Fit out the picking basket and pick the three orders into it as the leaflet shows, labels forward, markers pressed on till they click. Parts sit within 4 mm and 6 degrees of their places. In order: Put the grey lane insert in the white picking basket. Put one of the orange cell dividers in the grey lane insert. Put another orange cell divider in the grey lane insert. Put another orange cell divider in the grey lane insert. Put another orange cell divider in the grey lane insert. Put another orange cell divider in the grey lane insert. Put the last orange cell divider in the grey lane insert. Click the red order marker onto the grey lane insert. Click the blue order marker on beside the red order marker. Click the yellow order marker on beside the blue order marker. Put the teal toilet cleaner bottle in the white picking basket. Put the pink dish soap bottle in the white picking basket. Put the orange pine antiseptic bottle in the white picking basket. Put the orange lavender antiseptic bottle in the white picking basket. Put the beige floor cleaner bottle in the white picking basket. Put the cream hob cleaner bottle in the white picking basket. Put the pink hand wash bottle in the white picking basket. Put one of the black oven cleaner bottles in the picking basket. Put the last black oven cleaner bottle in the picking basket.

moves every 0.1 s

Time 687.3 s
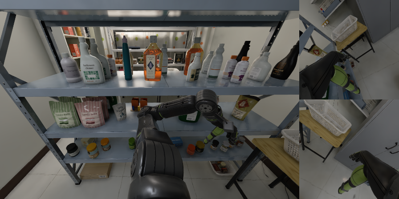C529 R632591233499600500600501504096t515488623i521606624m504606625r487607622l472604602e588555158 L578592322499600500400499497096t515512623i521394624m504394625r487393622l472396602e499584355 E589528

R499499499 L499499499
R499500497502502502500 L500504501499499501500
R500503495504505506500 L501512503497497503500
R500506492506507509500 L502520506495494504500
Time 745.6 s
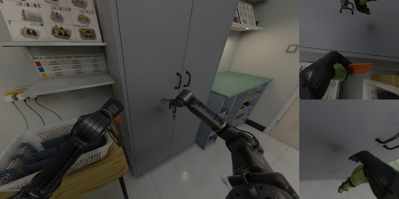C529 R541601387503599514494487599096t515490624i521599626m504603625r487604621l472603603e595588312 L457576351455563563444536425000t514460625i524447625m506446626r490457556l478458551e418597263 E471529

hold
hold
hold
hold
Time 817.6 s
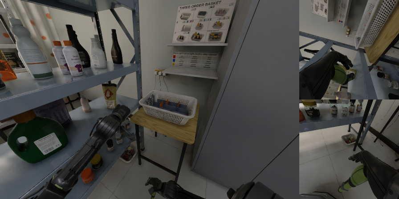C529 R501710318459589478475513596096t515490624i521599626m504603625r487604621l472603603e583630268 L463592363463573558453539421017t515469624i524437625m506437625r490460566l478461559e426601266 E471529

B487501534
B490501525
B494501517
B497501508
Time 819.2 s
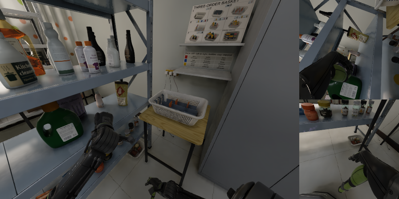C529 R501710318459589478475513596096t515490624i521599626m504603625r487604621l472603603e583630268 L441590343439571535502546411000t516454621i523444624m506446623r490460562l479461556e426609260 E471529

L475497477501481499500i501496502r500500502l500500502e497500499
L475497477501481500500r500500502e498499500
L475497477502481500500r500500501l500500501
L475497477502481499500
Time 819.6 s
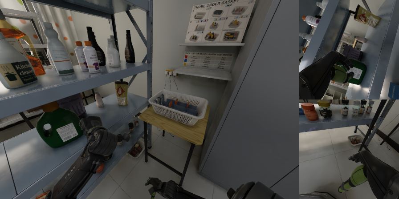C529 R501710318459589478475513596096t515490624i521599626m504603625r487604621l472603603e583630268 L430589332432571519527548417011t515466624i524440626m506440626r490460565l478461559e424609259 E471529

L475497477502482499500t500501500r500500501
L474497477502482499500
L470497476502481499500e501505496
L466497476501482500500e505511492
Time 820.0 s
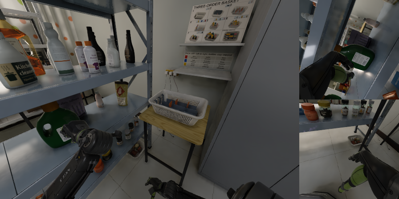C529 R501710318459589478475513596096t515490624i521599626m504603625r487604621l472603603e583630268 L418588321431572503550550429012t515467624i524440626m506439626r490460566l478461559e423610257 E471529

L463499477501486500500e498510489
L461500479501489500500
L460500482500493500500
L460500484500496500500
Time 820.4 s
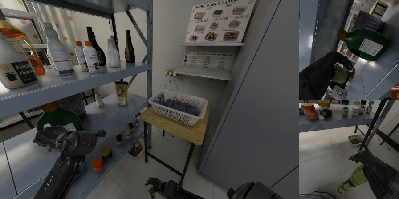C529 R501710318459589478475513596096t515490624i521599626m504603625r487604621l472603603e583630268 L402588312432573492561551439012t515467624i524440626m506439626r490460566l478461559e419613251 E471529

L461501486500498500500
L461501487e486505481
L460501487e491508481
L461501488e496509483
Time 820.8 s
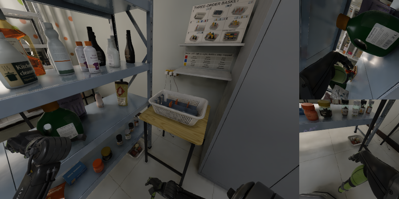C529 R501710318459589478475513596096t515490624i521599626m504603625r487604621l472603603e584630268 L384589306432573490562550440012t515467624i524440626m506439626r490460566l478461559e413616243 E471529

L460501488e497508484
L460501487
L461502487
L461501488
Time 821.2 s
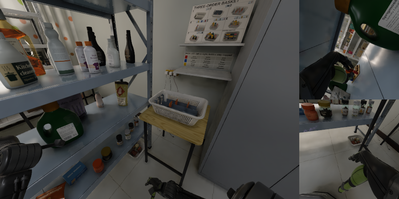C529 R501710318459589478475513596096t515490624i521599626m504603625r487604621l472603603e583630268 L367590301432573490562550440012t515467624i524440626m506439626r490460566l478461559e410618236 E471529

L461501488
L461501487
L461501487501500500500
L460502488
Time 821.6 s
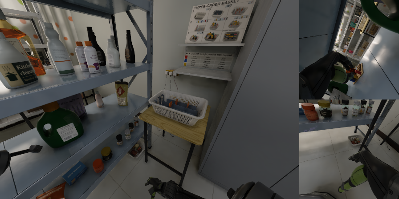C529 R501710318459589478475513596096t515490624i521599626m504603625r487604621l472603603e584630268 L349591296432573490563551441012t515467624i524440626m506439626r490460566l478461559e403617228 E471529

L461502488
L461501487
L461501487e485491486
L461501488
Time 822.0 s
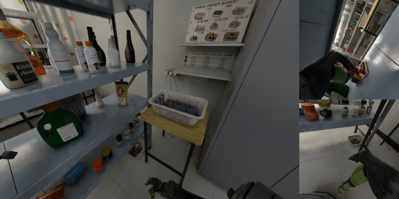C529 R501710318459589478475513596096t515490624i521599626m504603625r487604621l472603603e584630268 L332592290432573490563551441012t515467624i524440626m506439626r490460566l478461559e398614222 E471529

L461500488
L462500488
L461501488
L461501488
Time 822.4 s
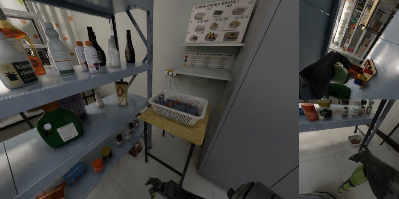C529 R501710318459589478475513596096t515490624i521599626m504603625r487604621l472603603e584630268 L314593285432573490563551441012t515467624i524440626m506439626r490460566l478461559e393609218 E471529

L462500488
L462501488
L461500487
L463500488
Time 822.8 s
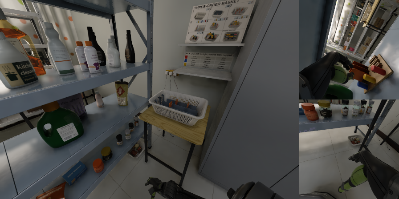C529 R501710318459589478475513596096t515490624i521599626m504603625r487604621l472603603e584630268 L297594280432573490563551441012t515467624i524440626m506439626r490460566l478461559e388603217 E471529

L468500490
L476500492
L487499495
hold
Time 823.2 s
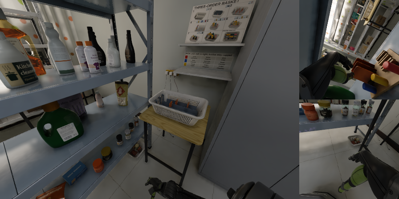C529 R501710318460589478475513596096t515490624i521599626m504603625r487604621l472603603e584630268 L285594276432573491563551441012t515467624i524440626m506439626r490460566l478461559e385598218 E471529

L501498501
hold
L501499500
L498501500498499498500
L495502500496499495500
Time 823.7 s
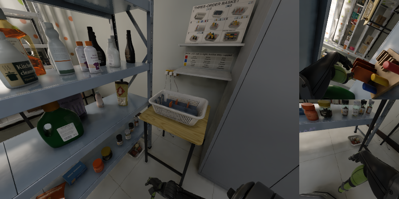C529 R501710318459589478475513596096t515490624i521599626m504603625r487604621l472603603e584630268 L285595276433573489563549441012t515467624i524440626m506439626r490460566l478461559e385597219 E471529

L494502500496500494500
L494502499496500494500
L495503499496500495500
L496505499496500496500
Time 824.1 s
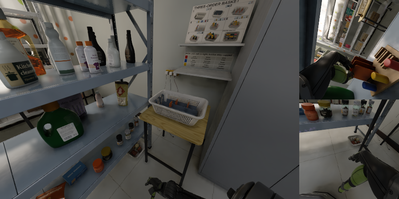C529 R501710318459589478475513596096t515490624i521599626m504603625r487604621l472603603e584630268 L282597276440578484567540438012t515467624i524440626m506439626r490460566l478461559e383591222 E471529

L498508499
L500509500499500499500
L501506500
hold
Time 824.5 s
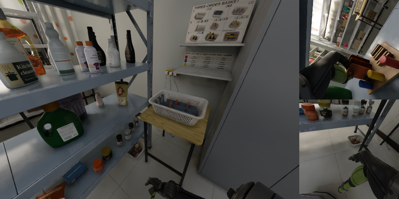C529 R501710318460589478475513596096t515490624i521599626m504603625r487604621l472603603e584630268 L281601275442579482568536437012t515467624i524440626m506439626r490460566l478461559e383591223 E471529

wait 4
L502498500
hold
hold
L502497500
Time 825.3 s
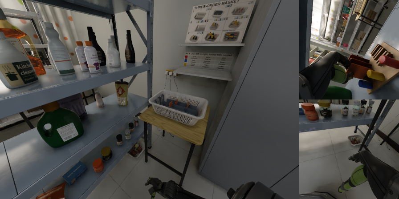C529 R501710318460589478475513596096t515490624i521599626m504603625r487604621l472603603e584630268 L281601275442579482568536437012t515467624i524440626m506439626r490460566l478461559e383591223 E471529

hold
Lt500495500i500506500m500506500
hold
Lt500495500i500506500m500506500
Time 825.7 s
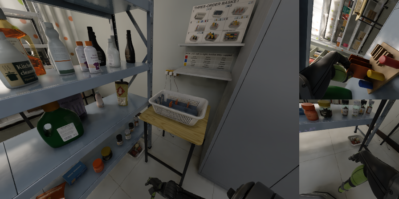C529 R501710318460589478475513596096t515490624i521599626m504603625r487604621l472603603e584630268 L282601275442579482568536437003t515463625i524445626m506444626r490460566l478461559e383591223 E471529

Lt500495500i500506500m500506500
Lt500496499i500503499m500503499
Lt501489496i499505497m500505496r500500498l501500499
Lt502481492i497509495m499507495r500500497l501500497
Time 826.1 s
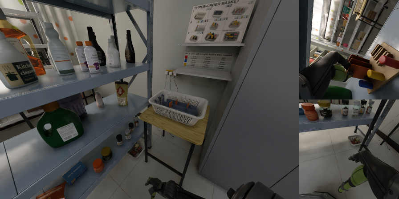C529 R501710318459589478475513596096t515490624i521599626m504603625r487604621l472603603e584630268 L282601275442579482569536437000t515462625i524448626m506446625r490460565l479461559e383591223 E471529

Lt503478491m499508495
Li498509496m499510495r500500497l501500497
L501498500m499511495r500500497
L501497500l500500498
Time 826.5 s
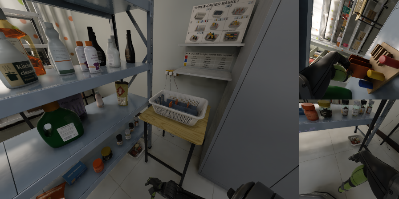C529 R501710318459589478475513596096t515490624i521599626m504603625r487604621l472603603e584630268 L281601275442579482569536437000t514460624i524448625m505446625r490460561l479461555e383591223 E471529

L500492499r500500497l500500498
L501486499501500501500
L504483500502500503500r500499497l500499498
L508483501503500504500
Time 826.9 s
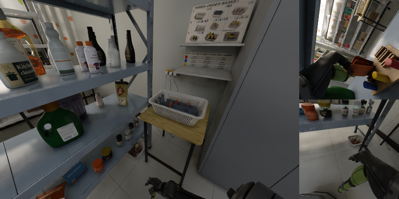C529 R501710318460589478475513596096t515490624i521599626m504603625r487604621l472603603e584630268 L282595275440578484567539438000t515460624i524448625m505447625r491460558l479460553e382590223 E471529

L512482502505500506500
L515482503506500507500r499499499l500499499
L521485505505500506500
L529489508503500504500
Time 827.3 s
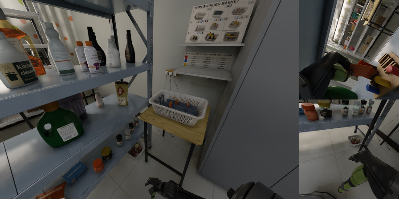C529 R501710318460589478475513596096t515490624i521599626m504603625r487604621l472603603e584630268 L290588278433573490563550441000t515460624i524448625m505447625r490459557l478459552e384596219 E471529

L539494511501500502500m501509495r500499499l500499499
L546497514500500501500e510517497
L550498515
L551499516
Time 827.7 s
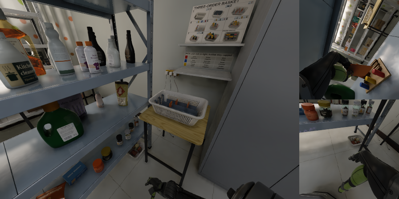C529 R501710318459589478475513596096t515490624i521599626m504603625r487604621l472603603e584630268 L310588283431572491562552441000t515460624i524448625m507447625r490458556l478458551e389604218 E471529

L551500516
L551500516
L551500516
L551499516
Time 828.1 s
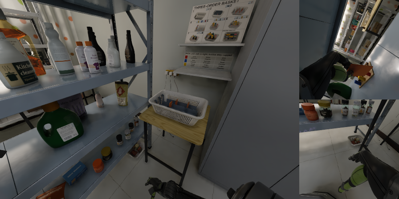C529 R501710318459589478475513596096t515490624i521599626m504603625r487604621l472603603e584630268 L332588290431572491562552441000t515460624i524448625m507447625r490458556l478458551e395611222 E471529

L551499516
L552499516
L551499515e515506519
L551500516e515504520
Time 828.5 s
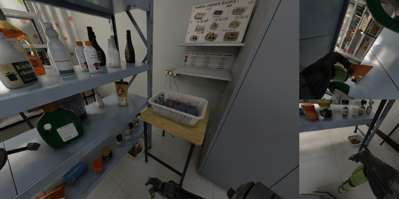C529 R501710318459589478475513596096t515490624i521599626m504603625r487604621l472603603e584630268 L354588297431572491562552441000t515460624i524448625m507447625r490458556l478458551e402615230 E471529

L551500516
L551499516
L551499516
L551499515
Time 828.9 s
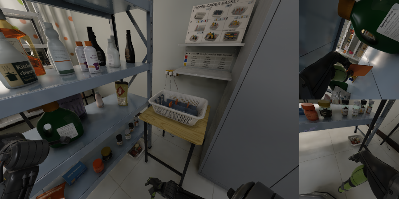C529 R501710318459589478475513596096t515490624i521599626m504603625r487604621l472603603e583630268 L376588304432572491562551441000t515460624i524448625m507447625r490458556l478458551e411616239 E471529

L551499515
L550499515e522497523
L549500514
L549500514500501500500
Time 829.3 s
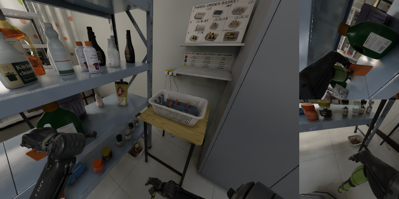C529 R501710318459589478475513596096t515490624i521599626m504603625r487604621l472603603e583630268 L399588311432572491562551441000t515460624i524448625m507447625r490458556l478458551e421616250 E471529

L548503514499505500500
L544507513498509500500
L533511510498514500500
L522512506498517500500e500510488
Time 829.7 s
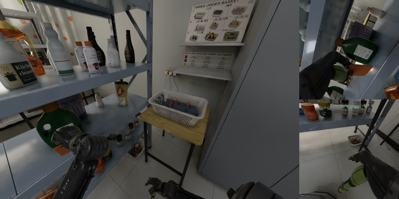C529 R501710318459589478475513596096t515490624i521599626m504603625r487604621l472603603e583630268 L416592316430572500551550430000t515460624i524448625m507447625r490458556l478458551e430618253 E471529

L515511504498518500500
L513509504498519500500
L512503505498518501500
L512496505498518501500
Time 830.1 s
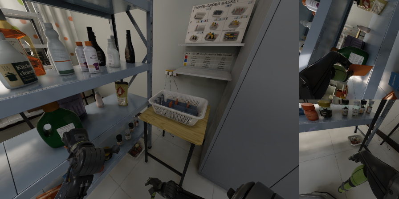C529 R501710318459589478475513596096t515490624i521599626m504603625r487604621l472603603e583630268 L422594319432571517529548417000t515460624i524448625m507447625r490458556l478458551e428621247 E471529

L513491505497518500500
L512486505497518500500
L512480506498518501500
L512477506498518501500
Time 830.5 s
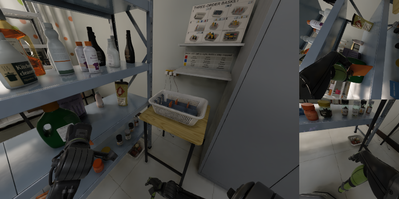C529 R501710318459589478475513596096t515490624i521599626m504603625r487604621l472603603e583630268 L428587323438571532505545411000t515460624i524448625m507447625r490458556l478458551e426620248 E471529

L512475506498519501500e487484512
L512474506498518501500e476477513
L512475507498518501500e470471512
L511476506498517500500e470470509
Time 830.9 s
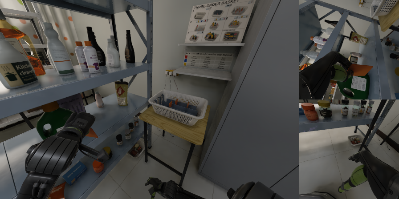C529 R501710318459589478475513596096t515490624i521599626m504603625r487604621l472603603e583630268 L435577327447571546479541412000t515460624i524448625m507447625r490458556l478458551e417610253 E471529

L508480505499514500500e475473506
L506485503499511500500e481479503
L503492501e489488501
L501497500500502499500
